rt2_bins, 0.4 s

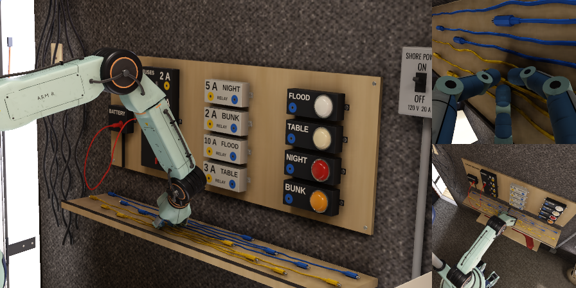R 571 227 19, 17 77 -62, -14 -60 -79, 10, tips 0 -13 146, 12 6 146, -12 6 147. Base. Camera -320 -1475 583, 52 84 -18, 85 -52 2

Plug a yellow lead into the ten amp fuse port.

0 128 128 124 128 128 128 255 128 131 128 125 127 128 131 126 128 128 128 128
